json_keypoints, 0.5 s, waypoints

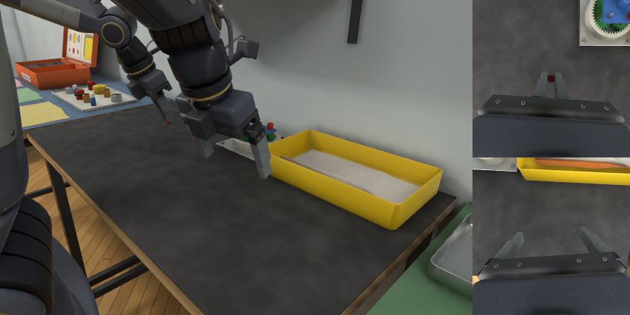R 402 -165 921, 38 3 -92, 9 -100 0, 110. L 498 157 900, 41 -7 -91, -15 -99 0, 14. Base. Camera 60 -515 1144, 64 65 -41, 71 -71 -1
{"right": {"points": [356.7, -168.7, 1031.7, 396.4, -100.0, 920.7, 407.9, -229.3, 920.8]}, "left": {"points": [449.5, 165.0, 1009.4, 496.0, 140.5, 900.2, 500.9, 173.9, 900.0]}, "base": [0.0, 0.0, 0.000]}

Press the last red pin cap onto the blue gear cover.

{"right": {"points": [356.3, -168.6, 1031.9, 395.9, -99.9, 920.9, 407.5, -229.1, 920.9]}, "left": {"points": [531.4, 84.8, 1018.1, 575.1, 58.7, 909.0, 581.6, 77.6, 908.9]}}
